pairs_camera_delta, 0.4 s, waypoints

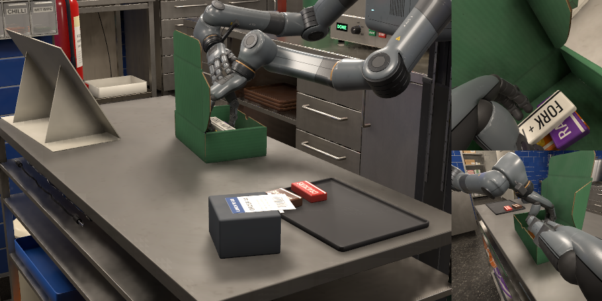R 38 -208 2146, 59 81 -4, -30 17 -94, 28, tips 58 103 74, 33 142 97, 6 153 101, -21 141 102. L -17 -69 1896, 2 96 29, 93 -12 33, 48, tips 17 -14 123, 26 -78 125, 6 -78 124, -15 -77 121. Base. Camera 1404, -1 -95 -30

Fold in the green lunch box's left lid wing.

R: position x=+0 y=+0 z=+0 grip=-1 thumb thumb_x=+0 thumb_y=+0 thumb_z=+0 index index_x=+0 index_y=+0 index_z=+0 middle middle_x=+0 middle_y=+0 middle_z=+0 ring ring_x=-1 ring_y=+2 ring_z=-3 | L: position x=+2 y=-14 z=-5 grip=+2 thumb thumb_x=+0 thumb_y=+0 thumb_z=+0 index index_x=+0 index_y=-1 index_z=+0 middle middle_x=+0 middle_y=-1 middle_z=+0 ring ring_x=+0 ring_y=-2 ring_z=+0 | base forward=+0 left=+0 turn_left=+0.0
